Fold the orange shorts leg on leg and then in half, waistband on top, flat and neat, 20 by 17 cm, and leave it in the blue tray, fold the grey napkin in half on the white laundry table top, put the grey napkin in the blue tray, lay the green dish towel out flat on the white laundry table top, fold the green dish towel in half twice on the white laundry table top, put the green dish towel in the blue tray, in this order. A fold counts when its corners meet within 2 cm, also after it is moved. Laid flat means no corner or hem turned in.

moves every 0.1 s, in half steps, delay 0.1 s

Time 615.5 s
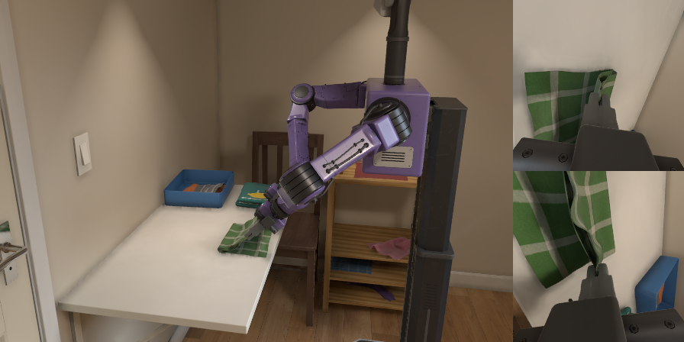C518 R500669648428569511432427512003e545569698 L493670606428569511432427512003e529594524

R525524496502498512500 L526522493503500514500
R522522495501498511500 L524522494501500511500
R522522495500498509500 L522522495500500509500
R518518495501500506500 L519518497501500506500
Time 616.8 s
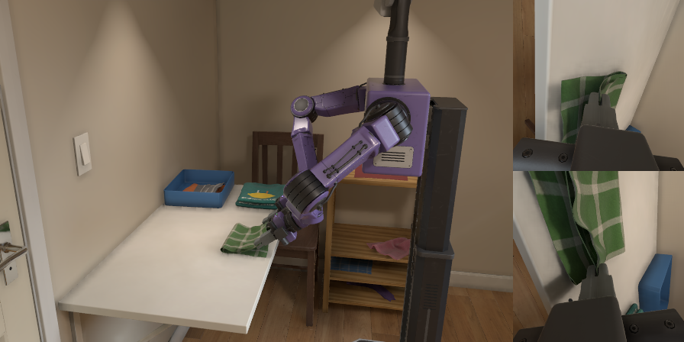C518 R507676647421560512441420510003e546580696 L500676604421560512441420510003e531599526

R514516497 L517516498
R511512499 L512512498
R508508498 L508508498
R506508499 L505506497
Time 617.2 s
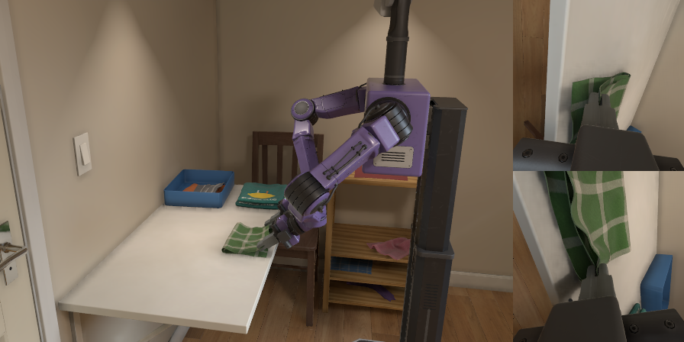C518 R509678646420559511442419509003e546582695 L502678603420559512442419509003e531601527

Re504510503
R502502499 L503502501500498500500
hold
hold
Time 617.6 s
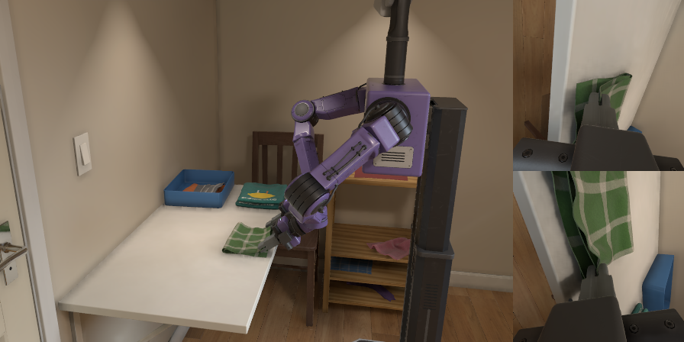C518 R510679646420559511442419509003e547584695 L503679603420559512442419509003e532602528

hold
R498498501502502499510 L499498498500502500510
R496496500503502501513 L497496499502504499513
R494494501503504501500 L496494500
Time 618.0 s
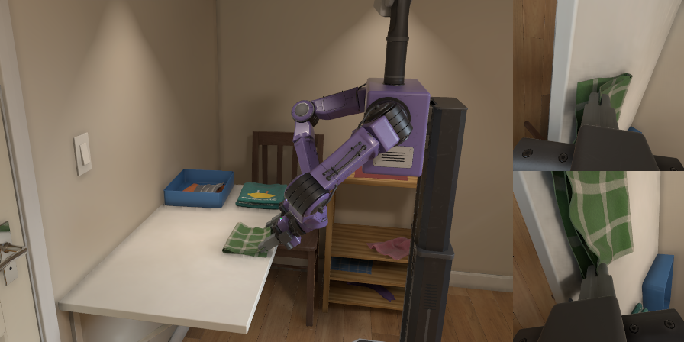C518 R510679646420559511442419509012e547584695 L503679603420559511442419509005e532602528

R496494500 L496494500503504501500
R504494498499504498500 L503494501500504500500
R512496498498504496504 L512496498499506498504
R520496496497506495500 L520496496497506495500
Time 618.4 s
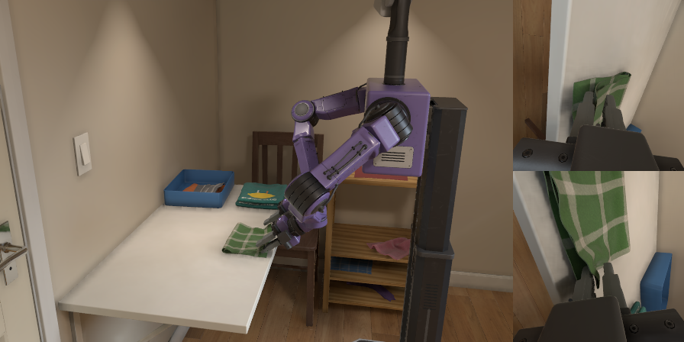C518 R509678646420558514442419510016e547584695 L502678603420559514442419510016e532601526

R523498497499506494500 L522498495496506493500
R524496494498506488500 L522496495496504488500e505494484
R522494495498504483504 L522494495498504483504
R522492495495504478500 L524492494498504479500
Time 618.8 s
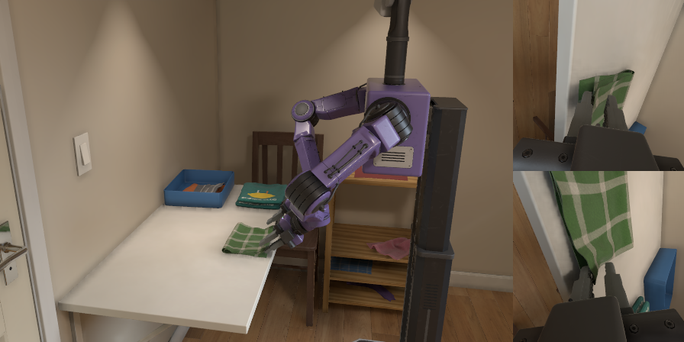C518 R513677646423562515439421512020e547584695 L506677602423562515439421513020e532600524

R522490495496502475506 L521490493496502475506
R514482497493502470500 L514482497493502470500
R506470499492502463506e499444528 L504470500491500462506
R498462501491502457500e502428538 L498462501490500455500
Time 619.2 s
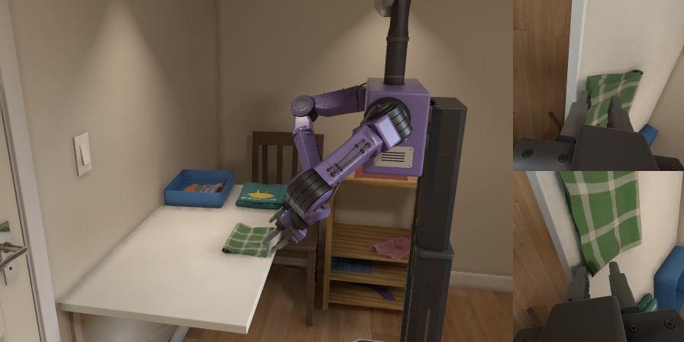C518 R516676645433572515429431516030e546578697 L509676601433572515429431516030e532596521

R496458500489500454500e506430537 L495458503489500454500
R488456502490500455500 L488456504490500455500
R480456504491500457504 L480456506491500457504
R471454506492500459500 L473456505492500459500
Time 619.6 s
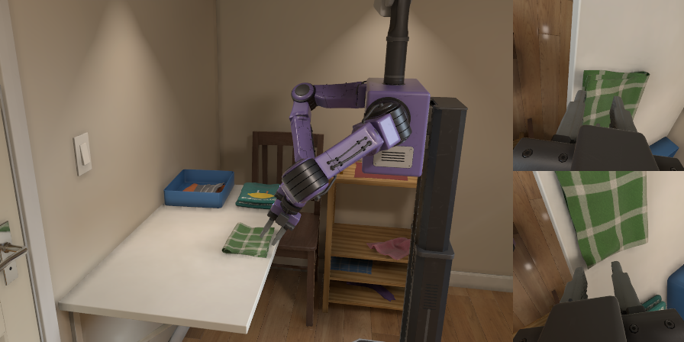C518 R516669645453588511414452519036e547567703 L509669602453588510414452520036e529589519

R471458506491500462500 L473458505493500461500
R479470502492500472500 L482470505494500471500
R489484501
hold
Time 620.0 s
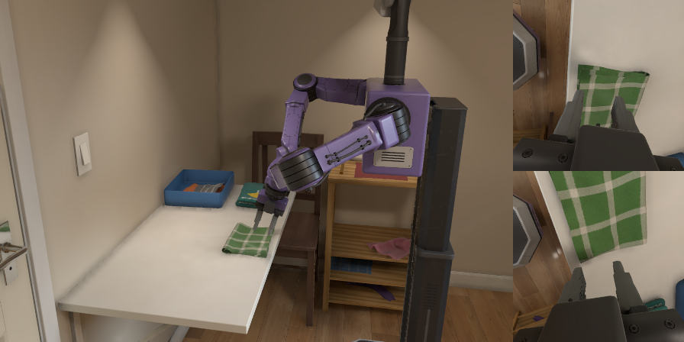C518 R511662646474596506406473521040e548559706 L504662603474596506406473521040e526583520

hold
L500500500
R501504502499500498488 L500500500
R506522515497500490500
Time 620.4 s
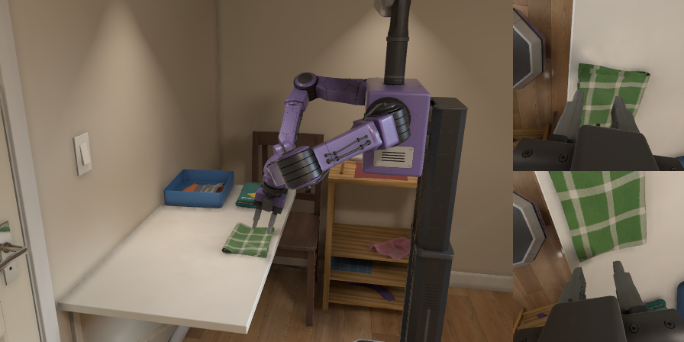C518 R511661646476597506406475521040e548559706 L504662603476597505405475521040e526582521

R511540530495500482488
R515556542495500473500e510538524
R516558544495500473500e513544525
R513554534494500476500
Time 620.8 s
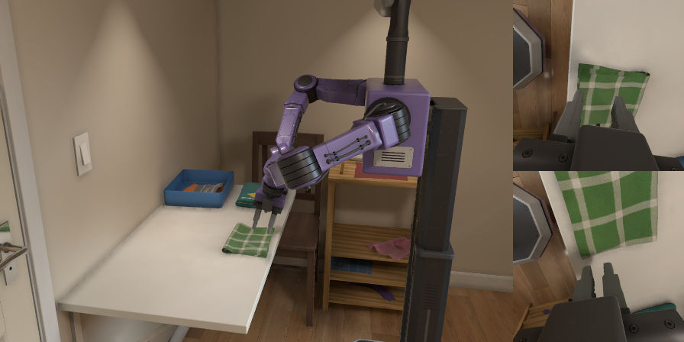C518 R512667650484599504404484522016e549562709 L504662603476597505405475521040e526582521

R508548520495500482496
R506544511497500486500
R505540506499500489500
R504536503499500494500
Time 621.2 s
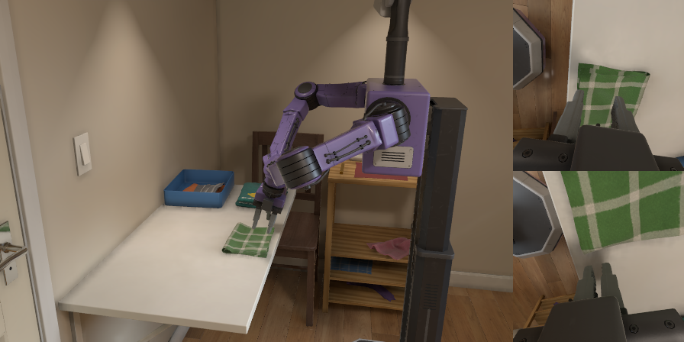C518 R514675654497600501403497522012e550569710 L504662603476597505405475521040e526582521

R503530501
R499520494
R496510488
R496502484
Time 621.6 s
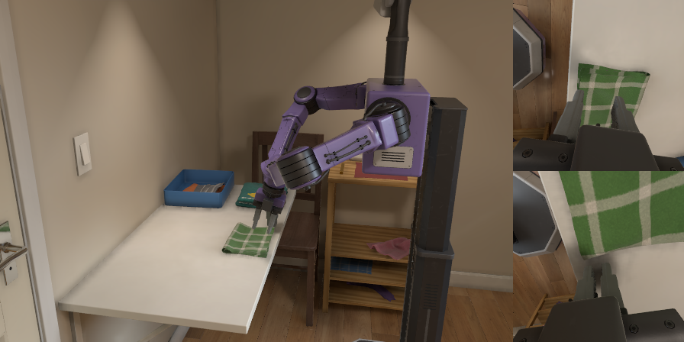C518 R514681655500600500402500522012e550572709 L504662603476597505405475521040e526582521

R496500484
R497498486
R498500488
hold
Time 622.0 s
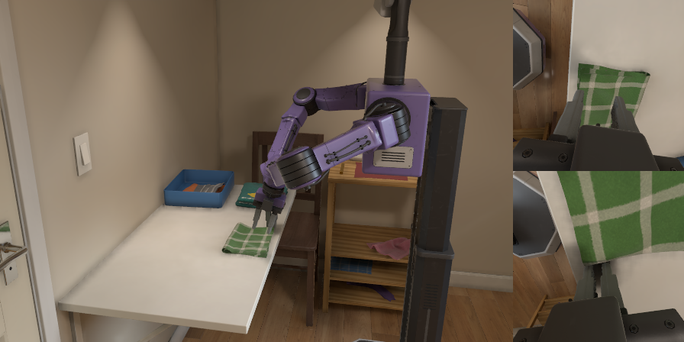C518 R514681652500600500402500522012e549573706 L504662603476597505405475521040e526582521

R500500496e502508499
R499500498
hold
hold
